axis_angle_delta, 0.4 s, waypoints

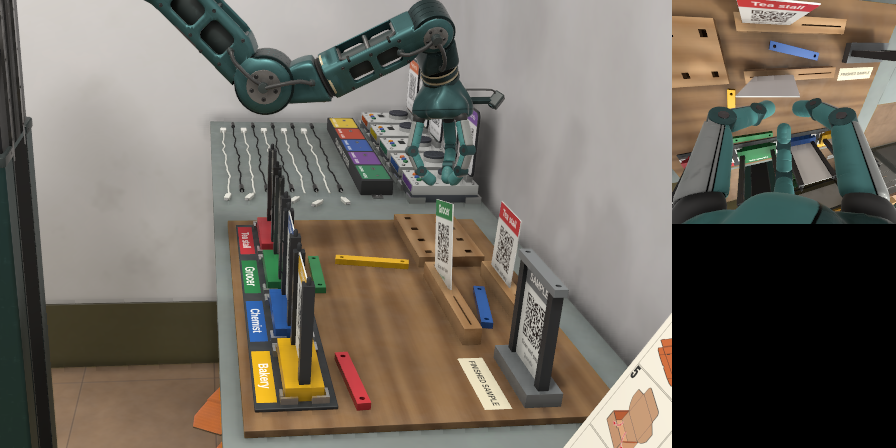R 602 -80 213, 4 -26 -97, -51 -84 20, 25, tips 0 -21 152, 18 10 152, -18 10 152. Base. Camera 202 -1348 633, 16 92 -36, 99 -16 5

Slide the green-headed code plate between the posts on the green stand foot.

position: 1.3 -0.6 -9.2; rotation: -0.18 -0.98 -0.09 0.7; gripper: 2.8; thumb: 0.0 -0.1 0.0; index: 0.2 0.1 0.1; middle: -0.1 0.1 0.1
base: 0.0 0.0 0.0
